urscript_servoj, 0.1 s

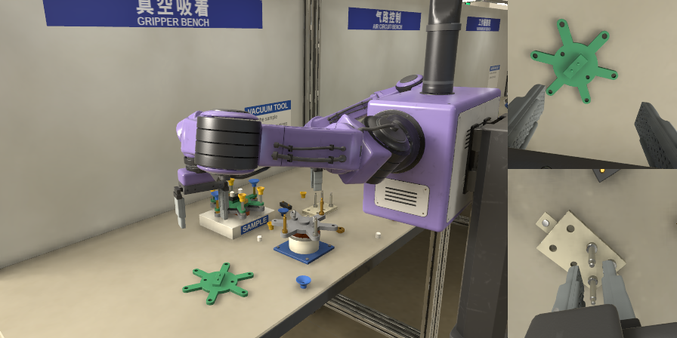R joints 102 49 58 94 -60 -80 13, 530 -269 93, 0 0 -100, 77 -63 0, 23. L joints 128 72 49 114 -52 -98 44, 450 336 197, 0 0 -100, 40 92 0, 94. Torso joints 834. Base. Camera -254 926 585, 64 -71 -29, -75 -67 -3
servoj([1.7862, 0.8591, 1.0120, 1.6378, -1.0500, -1.3877, 0.2207]) # right
rq_move(194) # right
servoj([2.2352, 1.2596, 0.8484, 1.9973, -0.9116, -1.7033, 0.7649]) # left
rq_move(0) # left
set_torso([0.834])
set_base([0.000, 0.000, 0.0000])

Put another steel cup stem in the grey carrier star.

servoj([1.7810, 0.8569, 1.0095, 1.6371, -1.0605, -1.3756, 0.2214]) # right
servoj([2.2347, 1.2584, 0.8484, 1.9962, -0.9110, -1.7030, 0.7645]) # left
set_base([0.000, 0.000, 0.0004])
